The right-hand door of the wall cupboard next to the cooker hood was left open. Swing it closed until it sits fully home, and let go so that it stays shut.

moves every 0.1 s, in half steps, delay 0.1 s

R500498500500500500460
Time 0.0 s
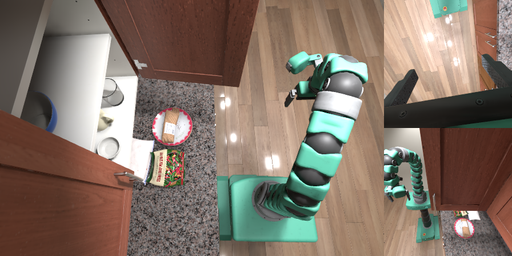C570 R589697341501600501400501501110e567632285

R497496503500498503460
R490494507503496508460
R482492516505494515460
R472490524505490521460
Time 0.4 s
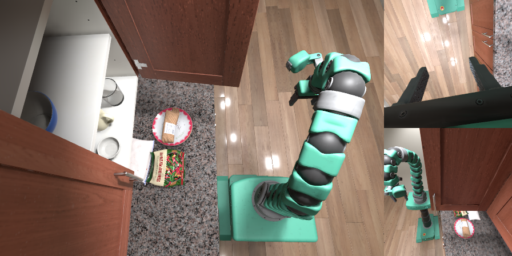C570 R588697342497600502400497499070e569632285

R467488529507488528460
R461484532507488534469
R460478531508488535500
R460476531510488534500
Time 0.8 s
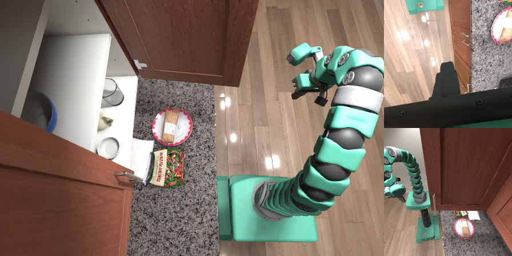C570 R581694348475597505403476490000e579631288

R461472530510488534500
R463470531508488535500
R464470532508488535500
R466468528510490536500
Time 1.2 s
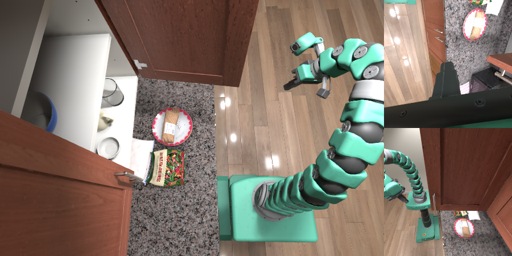C570 R573688355452587508414454479000e591633291

R467462527510492536500
R470460529510492536500
R471460531510492536500
R475458529510494536500
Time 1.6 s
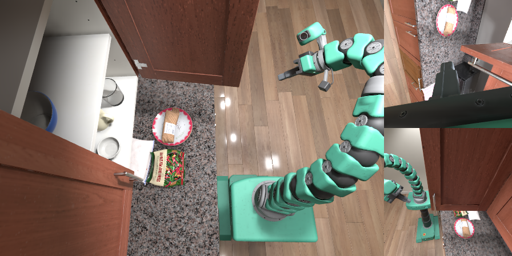C570 R566681362430571509430435470000e602637296

R480456528510494536500
R482454527511496535500
R485452530511496535500
R487450529511498538500
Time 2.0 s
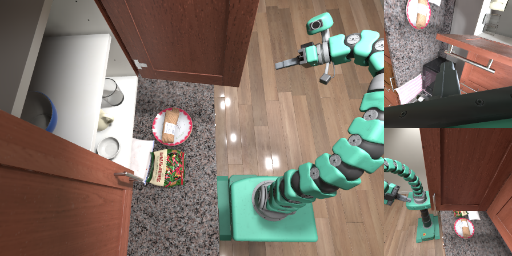C570 R561672368414550510450422462000e612643302

R490452531511498538500
R494452530510498536500
R497454527510500534500
R502460524507502531500
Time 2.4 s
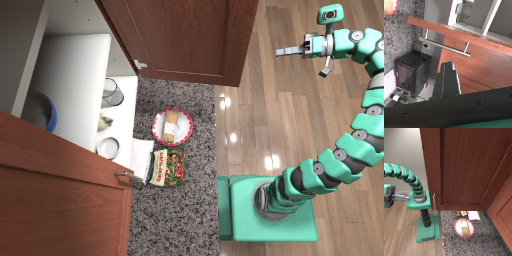C570 R560662375404525511473415455000e618650307

R502466516506502525500
R503476514505502518500
R500484508503500511500
hold
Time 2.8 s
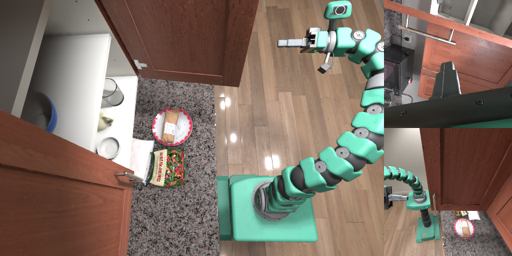C570 R560656378401508512487413452000e622656310

hold
hold
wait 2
R500496497
R500494497
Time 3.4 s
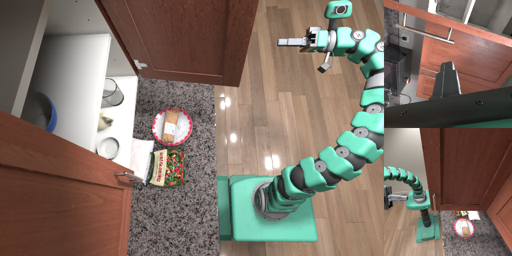C570 R560655379401507512488413451000e622657311

hold
hold
R496498499
R482492499500498503500
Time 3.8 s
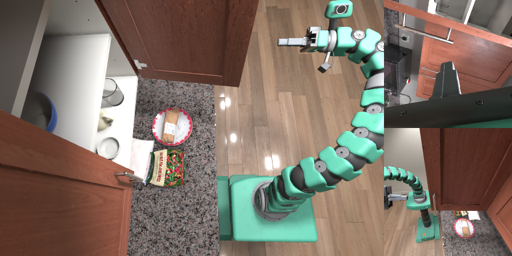C570 R560655378401507512488413452000e622656311

R463484501502496507500
R439476503500494511500
R421468505500492514500
R405464507502490518500
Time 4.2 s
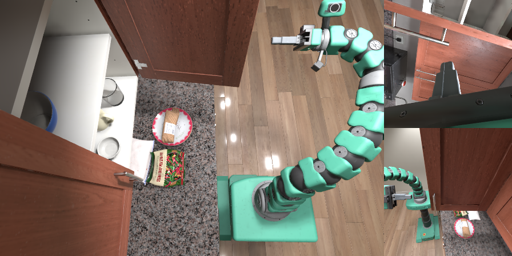C570 R553652379400502510493413451000e619656313

R404464509502492518500
R416470498501492517500
R433476487500494514500
R457484473500496511500e481494491
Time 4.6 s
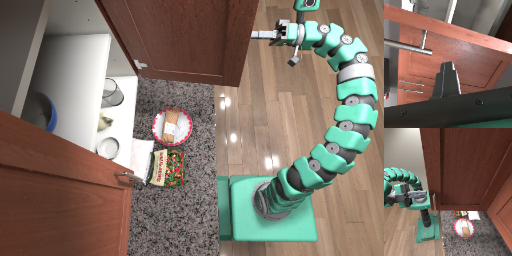C570 R533646380400490502507413450000e609657320

R472490460502496510500
R487494452502496507500
R491496454
R491496448
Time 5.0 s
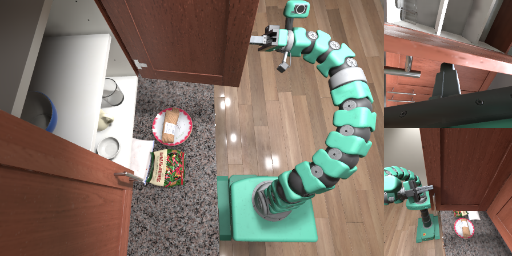C570 R526644373401483499515415450000e607657316

R489496435500500500500
R482498420
R474496407
R466496396
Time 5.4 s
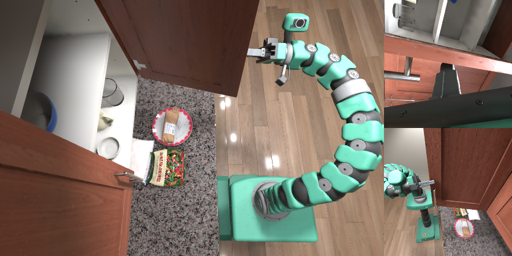C570 R523644360402482499516415451000e610655304

R458496392
R452498400500500497500
R445498401501498496500e484488427
R438498406
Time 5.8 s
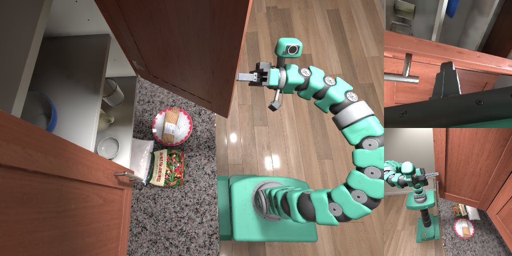C570 R515644338402483500515414450000e611655287

R432498409500500497500
R427498415500500497500
R421498418500500497500
R416498423500500497500e465486478
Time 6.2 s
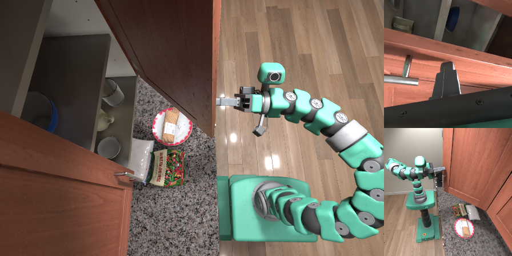C570 R500644319401484499514414450000e607654276

R412498431e445470473
R405498438e427462470
R405498446499502499500e420462469
R411496455e427472484
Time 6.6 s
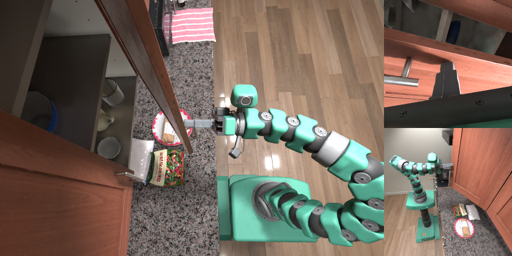C570 R481644304401485499513414450000e596648271

R417496460e438482502
R421496470
R420498474
R423496477
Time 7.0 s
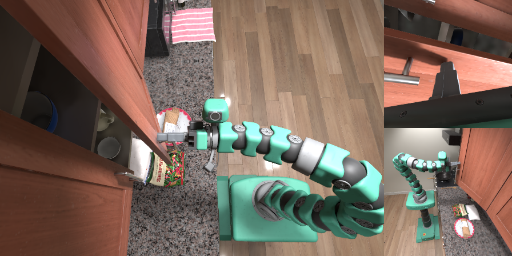C570 R463644295401486500512414451000e582644269

R429494482501500501500
R437494488
R445496492
R452498493
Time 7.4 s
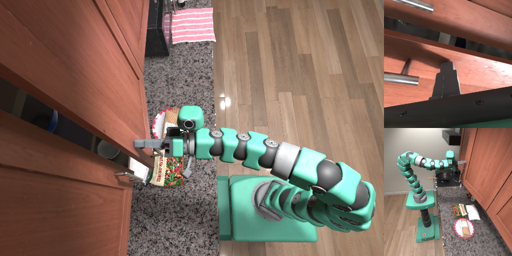C570 R449643292401486500512414450000e567641267

R459496494
R467494494
R470496497
R477498498
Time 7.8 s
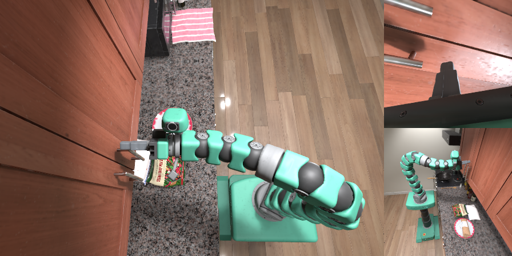C570 R439643290401486500512414450000e558641266

R482498499500502500500
R483498501
R486498500
R489498500
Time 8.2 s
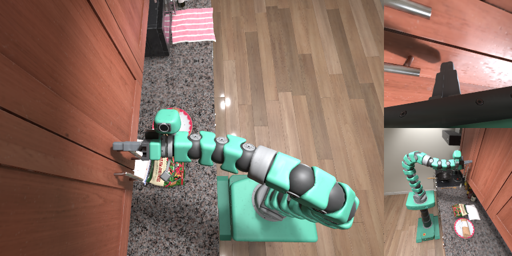C570 R435643290401486500512414450000e553641265

R490498499
R493498499
hold
hold
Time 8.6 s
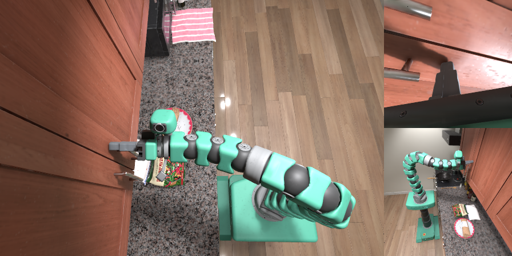C570 R432644290401486500512414450000e551641265

hold
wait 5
R516498501
R533498500e534500507
R552496500
